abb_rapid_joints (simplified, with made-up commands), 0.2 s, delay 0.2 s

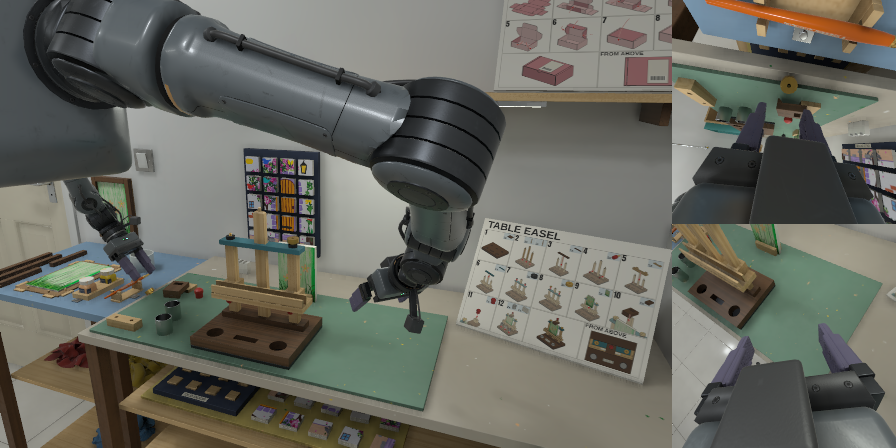R joints 60 65 -95 96 -23 16 50, 486 -238 204, 28 68 -68, 93 -38 0, 94. L joints 51 72 -124 63 9 47 -135, 322 541 74, 26 -59 -77, 91 40 1, 49. Torso joints 604. Base. Camera -152 -757 605, 68 68 -29, 71 -71 0
T_ROB_R: MoveAbsJ [59.6,64.6,-95.0,96.4,-22.6,15.6,49.9], v10, fine, tool0;
T_ROB_R: g_MoveTo 93.7;
T_ROB_L: MoveAbsJ [51.2,72.0,-124.2,62.8,9.5,47.2,-135.4], v10, fine, tool0;
T_ROB_L: g_MoveTo 49.4;
Set_torso [604.1];
Set_base [0.0,0.0,0.0];

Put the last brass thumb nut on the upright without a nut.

T_ROB_R: MoveAbsJ [59.6,64.5,-95.0,96.4,-22.6,15.7,49.9], v10, fine, tool0;
T_ROB_L: MoveAbsJ [46.3,70.6,-121.0,58.6,12.9,48.7,-131.9], v100, fine, tool0;
Set_base [-0.1,-0.1,0.0];
